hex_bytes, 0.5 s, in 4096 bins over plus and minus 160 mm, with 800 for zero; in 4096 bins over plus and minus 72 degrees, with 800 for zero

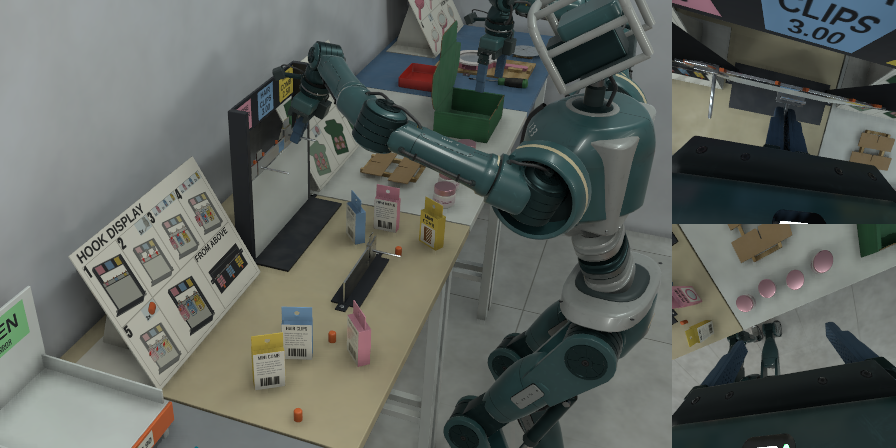R 388 752 1944, -5 100 3, 53 0 85, 110. L -83 798 1704, -32 94 13, 37 0 93, 4. Base. Camera 1056, 0 52 86, 100 -1 0

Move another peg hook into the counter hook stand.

80080080080080080000084F8227F2800800800FFF800800800
